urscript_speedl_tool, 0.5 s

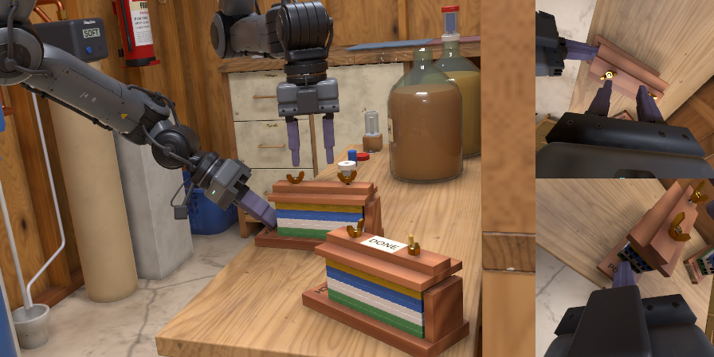R -29 353 1000, 74 66 -15, 32 -53 -78, 0. L 50 240 964, 0 100 0, 100 0 -8, 44. Base. Camera 1111, -3 27 96, 99 10 0

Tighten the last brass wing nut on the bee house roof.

speedl(in_tool([0.000, 0.000, 0.000, 0.00, 0.00, 0.00]), a=5) # right
rq_move(255) # right
speedl(in_tool([-0.023, 0.056, 0.000, 0.01, -0.01, -1.98]), a=5) # left
rq_move(135) # left
set_base([0.000, 0.000, 0.000])
